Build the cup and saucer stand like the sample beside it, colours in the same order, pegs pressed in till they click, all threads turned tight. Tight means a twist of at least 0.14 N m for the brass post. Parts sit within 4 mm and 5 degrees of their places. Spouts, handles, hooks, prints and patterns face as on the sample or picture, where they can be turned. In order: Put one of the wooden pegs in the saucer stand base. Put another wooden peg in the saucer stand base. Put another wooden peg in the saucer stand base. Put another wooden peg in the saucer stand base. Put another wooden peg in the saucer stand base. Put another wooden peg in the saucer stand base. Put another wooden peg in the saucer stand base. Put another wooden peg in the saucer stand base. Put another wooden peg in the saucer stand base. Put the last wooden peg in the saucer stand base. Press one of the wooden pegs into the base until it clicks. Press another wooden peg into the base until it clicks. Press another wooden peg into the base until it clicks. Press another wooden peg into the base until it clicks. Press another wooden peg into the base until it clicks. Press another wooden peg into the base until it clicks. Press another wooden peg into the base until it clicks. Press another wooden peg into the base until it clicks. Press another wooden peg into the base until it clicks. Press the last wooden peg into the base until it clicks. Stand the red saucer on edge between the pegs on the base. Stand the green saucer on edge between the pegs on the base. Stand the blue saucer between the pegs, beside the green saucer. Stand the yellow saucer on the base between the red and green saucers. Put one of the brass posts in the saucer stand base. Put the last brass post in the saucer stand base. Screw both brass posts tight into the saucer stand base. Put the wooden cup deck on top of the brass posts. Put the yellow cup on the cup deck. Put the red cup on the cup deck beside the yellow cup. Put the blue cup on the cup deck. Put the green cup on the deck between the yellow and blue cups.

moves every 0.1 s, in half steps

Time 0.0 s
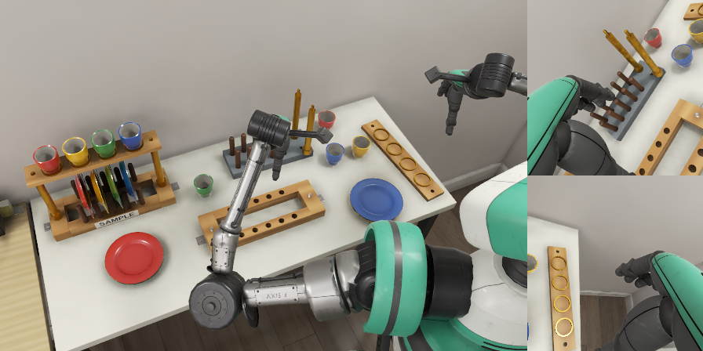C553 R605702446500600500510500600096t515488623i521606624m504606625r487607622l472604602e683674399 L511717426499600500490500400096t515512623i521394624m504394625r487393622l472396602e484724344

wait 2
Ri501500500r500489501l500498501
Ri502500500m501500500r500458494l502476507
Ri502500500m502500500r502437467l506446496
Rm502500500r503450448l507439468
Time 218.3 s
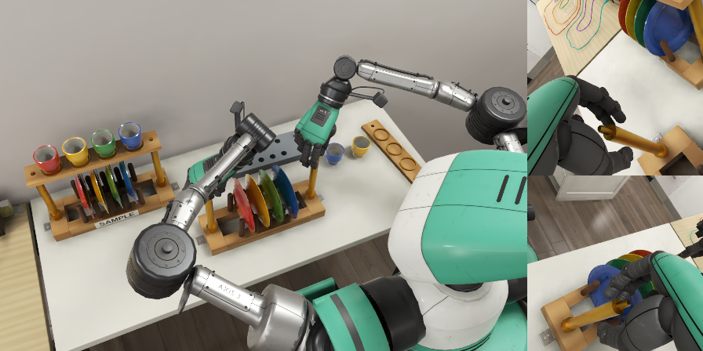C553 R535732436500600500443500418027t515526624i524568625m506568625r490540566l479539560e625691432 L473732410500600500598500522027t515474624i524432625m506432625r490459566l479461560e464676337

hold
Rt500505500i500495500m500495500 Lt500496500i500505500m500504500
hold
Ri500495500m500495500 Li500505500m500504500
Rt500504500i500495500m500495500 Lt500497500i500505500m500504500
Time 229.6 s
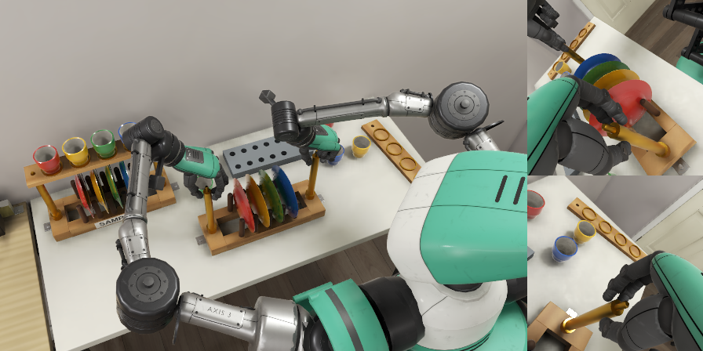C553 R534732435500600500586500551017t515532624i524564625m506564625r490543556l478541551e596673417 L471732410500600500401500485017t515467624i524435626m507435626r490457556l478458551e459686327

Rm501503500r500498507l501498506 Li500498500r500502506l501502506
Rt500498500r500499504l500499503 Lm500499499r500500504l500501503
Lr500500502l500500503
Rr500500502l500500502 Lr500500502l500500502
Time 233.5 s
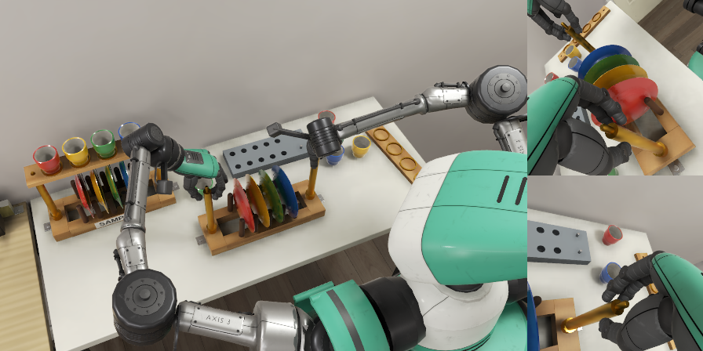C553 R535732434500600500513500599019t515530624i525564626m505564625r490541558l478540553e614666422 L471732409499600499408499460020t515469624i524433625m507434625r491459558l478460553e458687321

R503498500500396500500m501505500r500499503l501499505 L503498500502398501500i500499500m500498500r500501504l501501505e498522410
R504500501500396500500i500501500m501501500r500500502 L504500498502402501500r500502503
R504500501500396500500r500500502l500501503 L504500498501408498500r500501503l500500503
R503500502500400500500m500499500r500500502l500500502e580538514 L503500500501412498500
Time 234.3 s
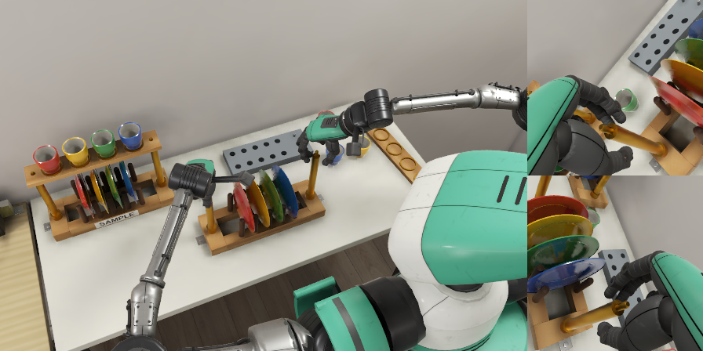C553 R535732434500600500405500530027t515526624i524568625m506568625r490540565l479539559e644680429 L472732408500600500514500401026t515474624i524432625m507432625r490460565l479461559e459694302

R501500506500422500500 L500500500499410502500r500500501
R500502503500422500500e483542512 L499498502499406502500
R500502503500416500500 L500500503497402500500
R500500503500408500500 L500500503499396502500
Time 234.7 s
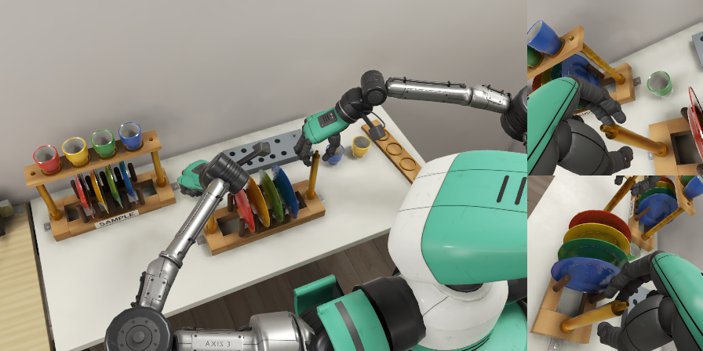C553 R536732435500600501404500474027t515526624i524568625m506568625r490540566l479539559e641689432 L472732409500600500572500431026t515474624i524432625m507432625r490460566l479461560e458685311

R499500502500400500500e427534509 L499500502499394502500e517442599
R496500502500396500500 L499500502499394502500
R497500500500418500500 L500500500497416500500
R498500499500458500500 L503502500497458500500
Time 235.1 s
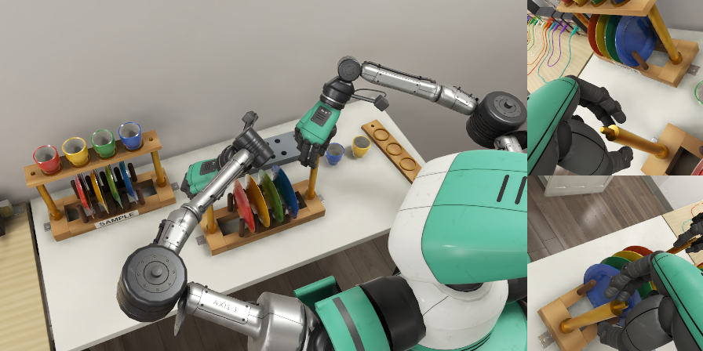C553 R535732436500600500441499419027t515526624i524568625m506568625r490540566l479539559e625695433 L472732409500600501600500494026t515474624i524432625m507432625r490460566l479461560e462676330

L501500498497488500500
hold
L501498498
hold
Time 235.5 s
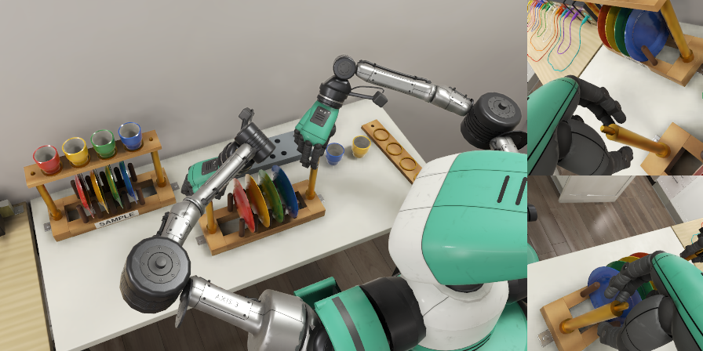C553 R535732435500600500446500416027t515526624i524568625m506568625r490540566l479539559e623695432 L473732409500600500600500500026t515474624i524432625m507432625r490460566l479461560e463676332

hold
R500502503 L500500503
hold
hold
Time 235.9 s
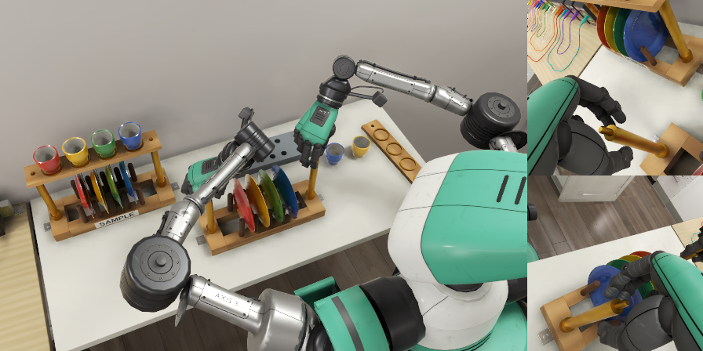C553 R535732436500600500445500416027t515526624i524568625m506568625r490540566l479539559e623695432 L473732409500600500600500500026t515474624i524432625m507432625r490460566l479461560e463676332

hold
Rt500501500i500498500m500498500 Lt500499500i500502500m500502500
Rt500504500i500496500m500496500 Lt500496500i500504500m500505500
Ri500496500 Li500504500
Ri500496500m500496500 Li500504500m500505500
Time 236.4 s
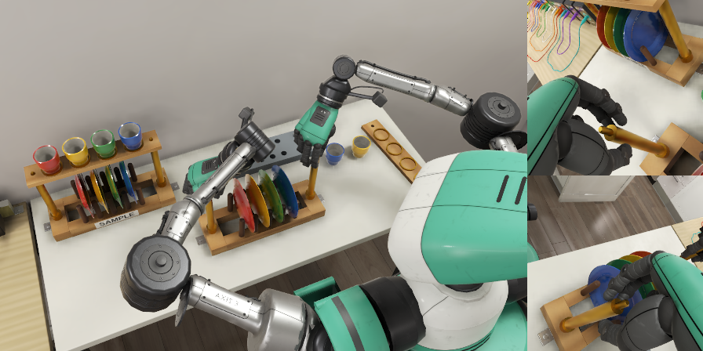C553 R535732436500600500445500416020t515530624i524564625m506564625r490540566l479539559e623695432 L473732410500600500600500499019t515470624i524436625m507437625r490460566l479461560e463676332

Rt500503500i500496500m500496500 Lt500497500i500504500m500505500
Ri500495500m500496500 Li500504500m500505500
Rt500503500i499500500m500496500 Lt500497500i500505500m499500500
Rt500503500m500501500 Lt500497500i500505500
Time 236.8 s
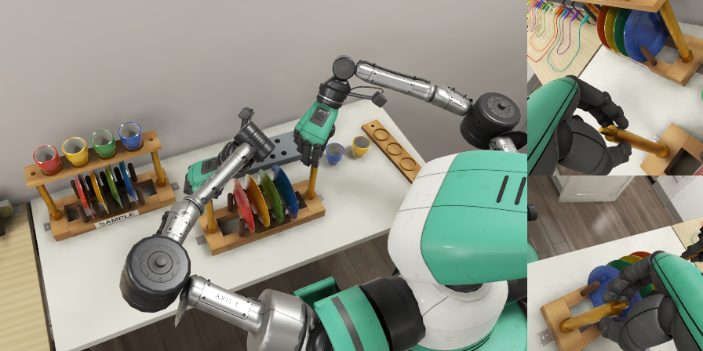C553 R535732436500600500445500416014t515533624i524562626m506561625r490540566l479539559e623695432 L472732409500600500600500500013t515468624i524441626m506439626r490460566l479461560e463676332

Lt500501500i500503500
Rt500503500 Lt500497499i499502499m500504499
Rt500503500 Lt500492498i498503498m500506498r500499498l500500498
Rt500503500 Li499504498r500500497l501500497
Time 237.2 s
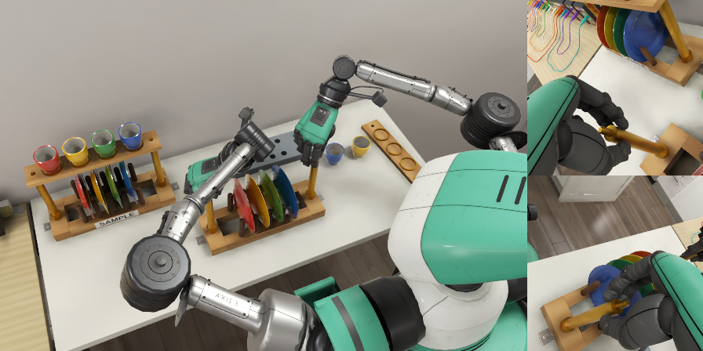C553 R535732436500600500445500416014t515535624i523564626m506563625r490540566l479539559e624695432 L473732410500600500600500500011t515467624i524441625m506440625r490460565l479461559e463676332

Rt500502499i500497499m500498499
Rt500506498i500495499m500496499r500500497l500501498 Lr500500497l501499497
R501500498500506500500t501507497m500495498l501500497 L500498500500506500500i499504499m500505498r500500497
R501500498500542500500t501508498i499495499r500500497l501501497e542490502 L500498500501542498500l500500498e491508460
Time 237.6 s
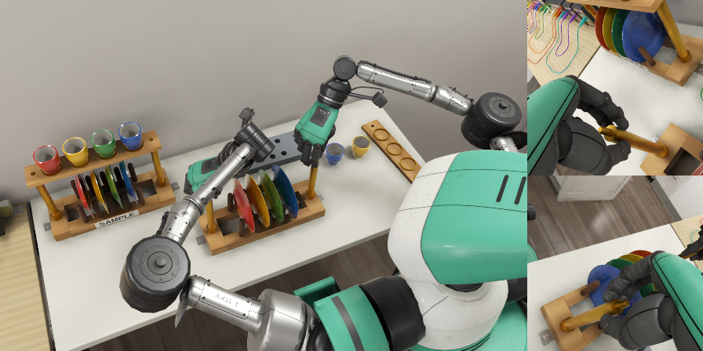C553 R535733436500600500442500419011t515535624i524562625m507561625r490540563l479539557e624695432 L473732410500600500600500495010t515467624i524442625m506440625r491460561l479460555e463676332

R503498500500580500500r500500497l501501498 L500500497501582498500r499500497l500500498
R502498497500598500500t501508498r500500497l501500498e586470496 L501500496501604498500
R501498498500600500500t501509497i499494498r500500497l500500498 L501500496501608498500t500492498r500499497l500499498
R500498497499594502500t502510497m499495499r500500497l500500498 L500500497501606498500t499491497i499505498m500505498r500499498l500499498
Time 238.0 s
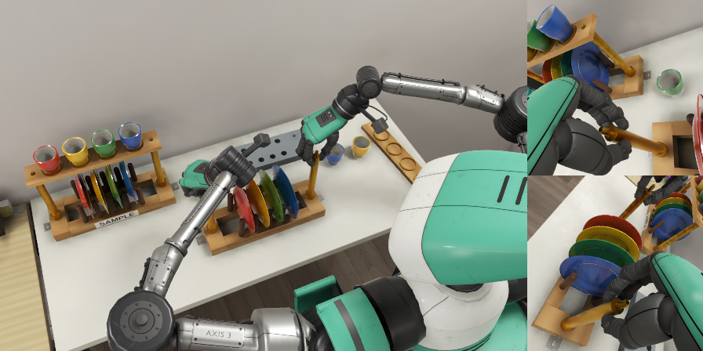C553 R536732435501600500403501474010t514536624i524562625m507562625r490540560l479540554e639689432 L472732409500600499571499430010t517466624i524442625m506441625r490460558l479460553e459684314

R500498497500586503500i499494498m499495498l500500498 L500500497503602500500t499490497m500506498
R500498497500580503500t503511496r500501497l500501498e521448483 L498498499503598500500i499506498r500499499l500499499
R498498499499578502500 L498498499501592498500l500499499
R498498499498578499500m500496499l500501499 L498498499501588498500r500498499
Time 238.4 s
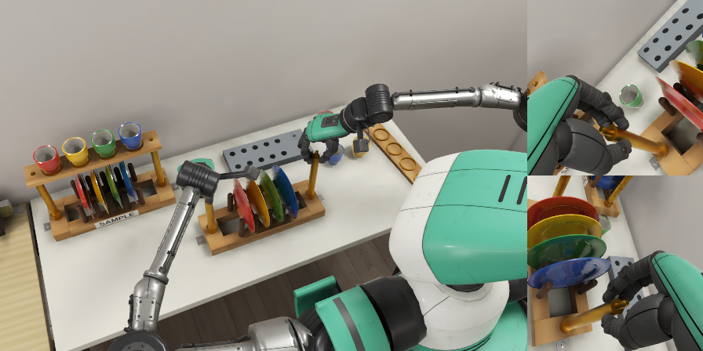C553 R536733435500600500405500531010t514536624i524562625m506560624r491541557l479541552e644679429 L472732409499600499510500401010t517466624i524442625m506441625r490459557l478458551e458692302

R498498499500582500500r499501499l500501499 L497498500501584498500
R498498499500590500500e455450486 L497498500501584498500
R497498498500598500500 L497498500500588497500e498484532
R496498499500602500500 L496496502500594497500
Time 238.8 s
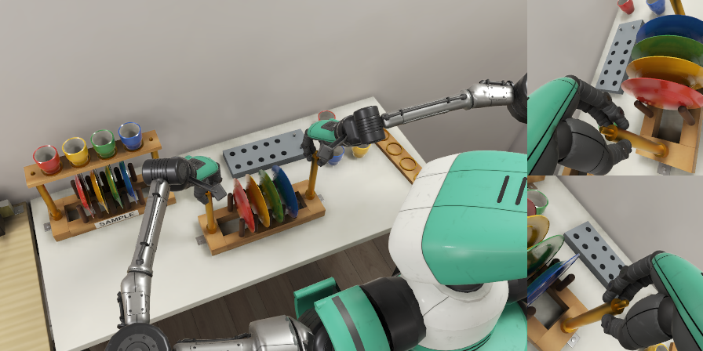C553 R535733434500600500443500582010t514536624i524562625m506560625r490542556l478542551e636670426 L472732409499600500450499413010t517466624i524442625m506441625r490457556l478458551e458692305

R496498499500606500500 L496496502500598497500t498490496
R497498500498608499500e399476477 L498496503500602497500
R497498500498608499500 L498496503500606497500e507472596
R496498502500608497500 L498496503501610498500
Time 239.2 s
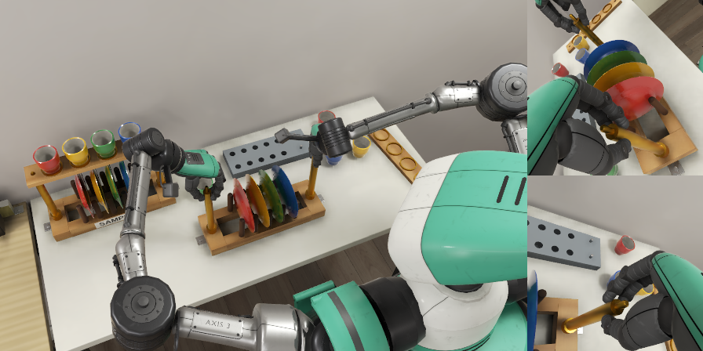C553 R535733434499600500516500599010t514536624i524561625m506560625r490542556l478542551e617665422 L471732409499600500405499470009t517465623i525440626m506441626r490457556l478458551e458687321

R496498502500608497500 L499496504501610498500
R497498500498606499500t505512496r500501499e414522477 L499498504498610499500t497492498m500507497e529486606
R497498500498600499500 L499496504497602500500
R499498502498564499500 L499496504497566500500
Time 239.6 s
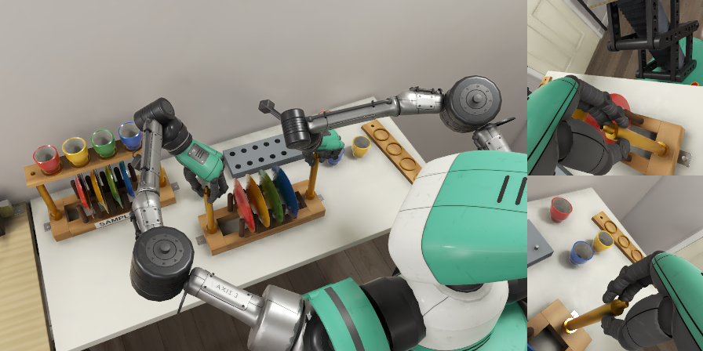C553 R534733435499600501577500564010t514535624i524561625m506560625r490543556l478542551e600669418 L472732410500600501409499542009t516465623i525440626m506440626r490457556l478458551e463684341

R500498500498526499500
hold
hold
R500498500498486499500t504509498i499496499m500498499 L499496502500484500500t499495498i498507498m500506497
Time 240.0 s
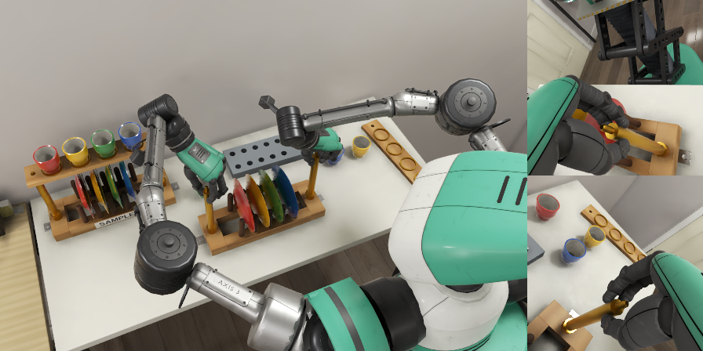C553 R535733435500600501579500561010t514535624i524561625m506560625r490543556l478542551e598670417 L472732410500600500411500545009t515464623i525440626m506440626r490457556l478458551e464684344

R500498500498466499500t501503500i500499500m500499500 L499496502500464500500t500498499i499502499m500502499
R500498500498436499500t500499500i500501500m500501500e543478510 L500496500499434502500t500501500i500499500m500499500e482500448
R500498500498410499500i500501500m500502500 L500498500497410500500t500501500i500499500
R503498500498398499500t499498500i500502500m500502500 L501498498498396499500t500502500i500498500m500499500
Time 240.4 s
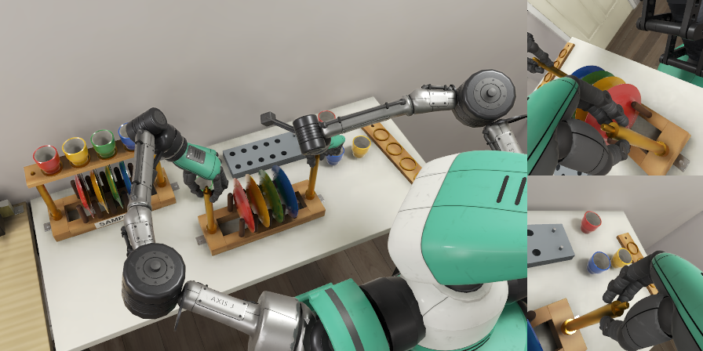C553 R534732435500600500539500592014t515533624i524562625m505562625r490543556l478542551e606666419 L471732409499600500400499496013t515466623i525438626m506438626r490457556l478458551e460685334

R504500498498396499500t500498500i500503500m500502500e589488523 L501498498498394499500t500503500m500498499e483512398
R504500498500396500500t500494500i500505500m500505500r500499501l500499501 L502498497500394500500t500506500i500494499m500494499r500501501l500501501
R504500498500396500500t500493500r500497503l501498503 L504498498500394500500t500506500i499494499r500503503l500500503
R503498500500398500500t500495500m501504500r500498506l501498505e597522522 L504498498501398498500t500505501r500502506l500501503
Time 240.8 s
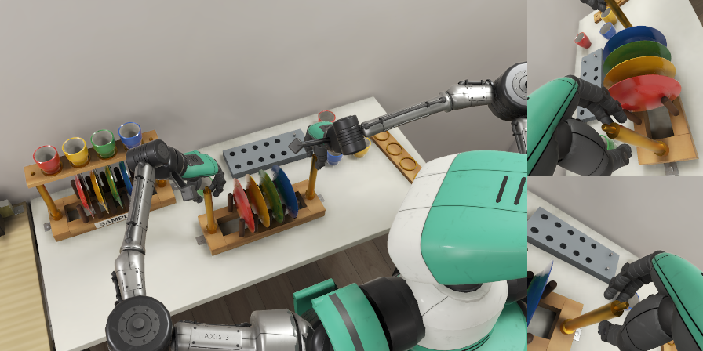C553 R535732435500600500466500594025t515527624i524567625m506567625r490540558l479540553e625667424 L471732409499600499430499428024t515472623i525432625m506432625r490459558l478459553e458689314

R503500502500398500500r500499504l500499504 L504498498501406498500i499499500m500499500r500501504l501502506
R503500502500402500500r500500503e580536514 L504500498500412500500t500502501r500500503l501501503
R503500502499406502500r500501504l500500502 L503502500500414500500r500500502l500500503
R502500501499414502500 L502500501500416500500i500501500r500500502l500500502
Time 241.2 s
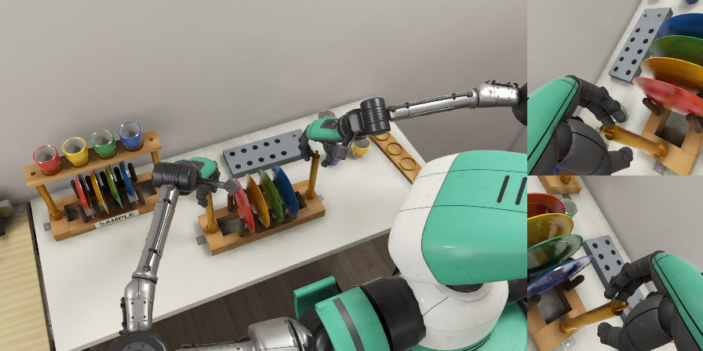C553 R535732435500600501414500551027t515526624i524568625m506568625r490541563l478539557e641673427 L472732409500600500486500401027t515474625i524431625m506432625r490460563l478460557e458693303

R500500503497420500500r500500502l501500502 L502498501500418500500r500500502
R502500504498426499500r500500502e513538510 L502498501499416502500r500500502
R502500504500426500500l500500502 L500500500499414502500r500500502l500500501e499474527
R500500503500424500500r500500501 L500502500499408502500
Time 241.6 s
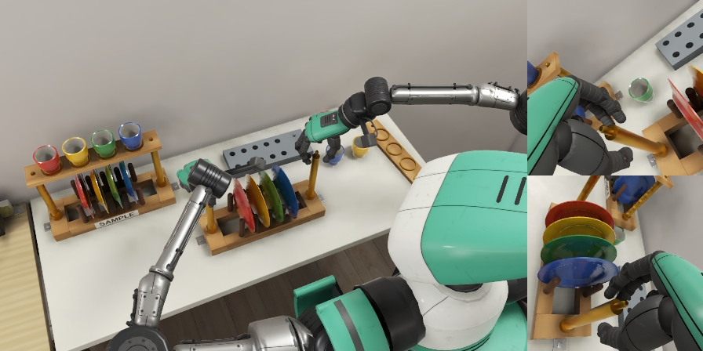C553 R536732435500600500400500505027t515526624i524568625m506568625r490541566l479539559e644682430 L472732409500600500538500407027t515474625i524432625m506432625r490460565l478460559e458691304

R499500502500418500500l500500501 L500500503499402502500r500500501l501501501e501446564
R499502502500410500500 L500500503499398502500
R499502504500404500500 L499498502499396502500e516436593
R498500503500400500500 L499500502499394502500
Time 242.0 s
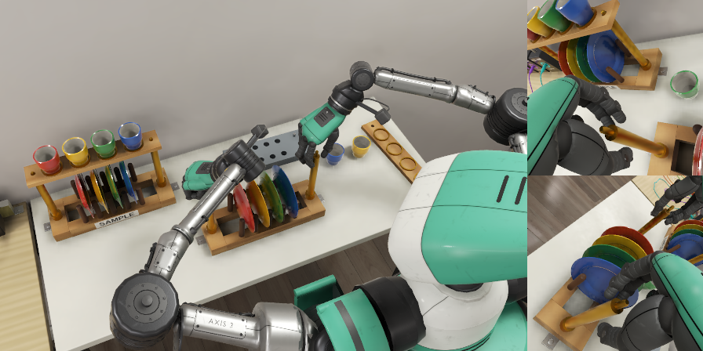C553 R536732436500600500421500438027t515526624i524568625m506568625r490541566l478539559e635692433 L473732409500600501593500464027t515474625i524432625m506432625r490460566l479461560e460680319

R497498500500404500500e407516499 L499500502499400502500
R498498499500438500500 L502500501497436500500
R500500497500476500500
R501500498
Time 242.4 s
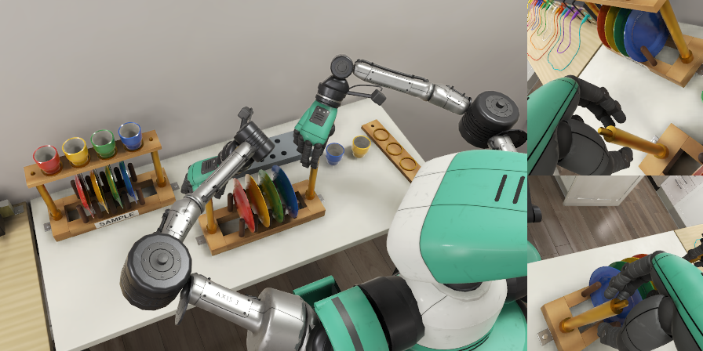C553 R535732436500600499449499414027t515526624i524568625m506568625r490541566l478539559e623694432 L472732410500600500600500501027t515474625i524432625m506432625r490460566l479461560e463675332

L501498498500500500500
hold
Rt500503500i500498500m500498500 L500500500t500496500i500502500m500503500
Rt500505500i500495500m500495500 Lt500494500i500505500m500505500
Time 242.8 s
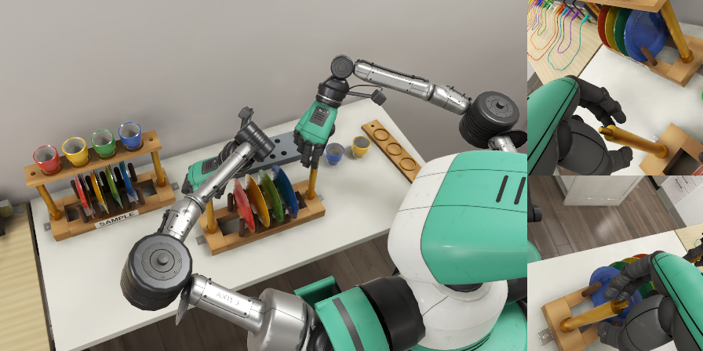C553 R535732436500600500449499414026t515526624i524567625m506567625r490541566l478539559e622694432 L473732410500600500600500501026t515473625i524433625m506432625r490460566l479461560e463675332

Lm500505500
Rt500504500i500495500m500495500 Lt500495500i500505500m500505500
Rt500504500i500495500m500495500 Lt500495500i500505500m500505500
Rt500504500i500499500m500495500 Lt500495500i500505500m500505500
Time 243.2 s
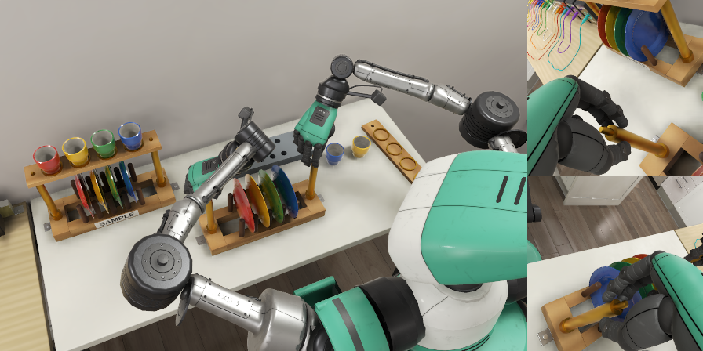C553 R535732436500600500449500414014t515533624i524562626m507561626r490541566l478539559e622694432 L473732409500600500600500501013t515467625i524440625m506439626r490460566l479461560e463675332

Rt500504500m499500500 Lt500500499i500505500m500501500
Rt500504500m500501500 Lt500497499i499501500m500502499
Rt501503499i499496499m500497499 Lt501492498i499502499m500504498l500500499
Rt501507497i499493498m500493497r500500497l501500498 Lt501487496i499504498m500506497r500500497l500500498
R501500498500506500500i499492498 L500500500500506500500t502485496i499506498m500507497l501500497
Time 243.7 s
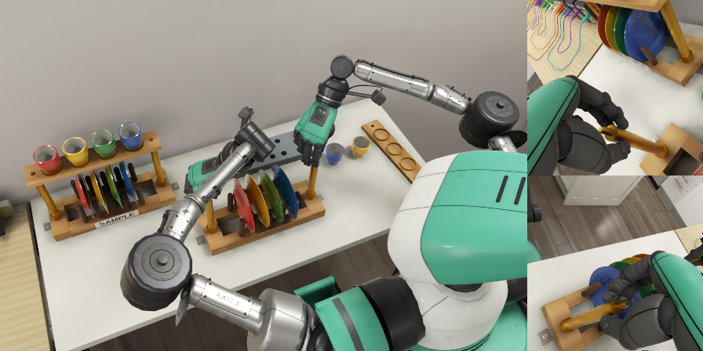C553 R535732436500600500448500414011t515535624i524561625m506560625r490541564l479539558e622694432 L473732410500600500600500500010t515466624i524441625m506440625r491460564l479461558e463675332

R503500500500542500500r500500497l501500497 L500500500500542500500r500500497
R503498500500582500500i499495499m500495499r500500497e580482501 L500498497501582498500t501486496r500500497l501500497e478530420
R503498500500602500500t502509498l501500498 L500500497501604498500
R503498500500602500500t502510497i498494498m500494498r500500497l500500498 L500500497501608498500r500500497l500500498
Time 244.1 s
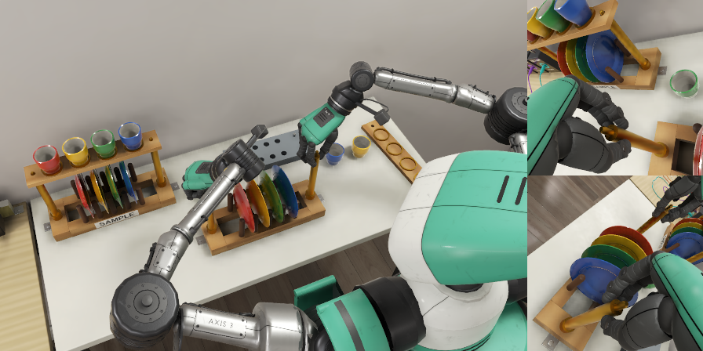C553 R535732435501600500411500455010t514535624i524561626m507560626r490541561l479539556e635691432 L473732409500600500584500446010t516465625i524441625m507440625r491460561l480461555e460680319

R501498498499596502500t502511497i498493498m499493497r500500497l500500498e561454486 L500500497500608500500r499500497l500500498
R501498498500590503500l500500498 L498500499501604498500
R501498498502582501500r500501497l500501498 L498498499503598500500t499487495r500499498l500499498
R501498498500578500500l500501498 L498498499503592500500
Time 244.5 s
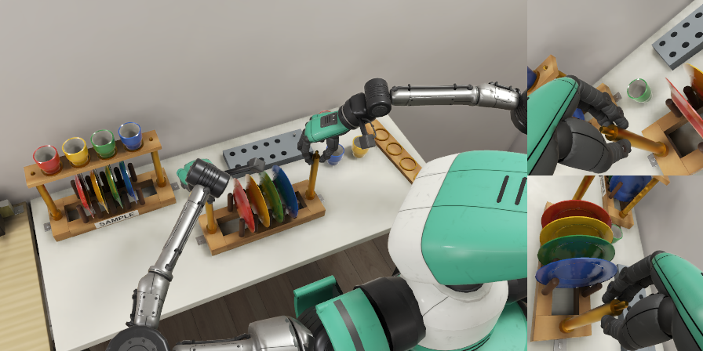C553 R536732435500600500400500509010t514535624i524561626m506559625r490541558l479540553e644681429 L472732409500600499535499406010t516465625i524441626m507440625r490460558l479461553e458691304

R501498498499578502500 L499498502501588498500
R500498497499580502500t502509497m500495498r499501499l500501499e477448484 L499498502501586498500t499487496r499499499l500499499
R498498499500588500500t502508498i499494498l500501499 L497496500502586497500e501490516
R498498499500596500500t502507498i499495498m500496498 L497496500501586498500
